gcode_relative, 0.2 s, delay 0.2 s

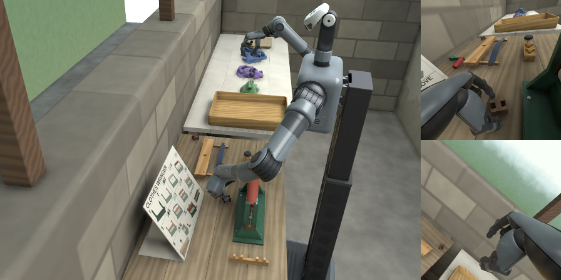R 445 -485 509, 29 7 -96, 93 24 29, 25, tips 17 18 123, 26 75 125, 6 44 75, -13 40 67. L 381 184 25, -35 -26 -90, -68 73 6, 25, tips 17 -18 123, 26 -75 125, 6 -44 75, -13 -40 67. Base. Camera 68 1548 1225, 23 -81 -53, -96 -29 2

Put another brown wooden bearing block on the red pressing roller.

T1 G91 G1 X0.0 Y0.0 Z0.0 A0.0 B0.0 C0.0 S24.9
T2 G91 G1 X0.0 Y0.0 Z0.0 A-0.1 B0.2 C0.3 S15.0
T2 M100 (thumb) 0.1 -2.0 0.0
T2 M100 (index) -0.3 3.5 0.0
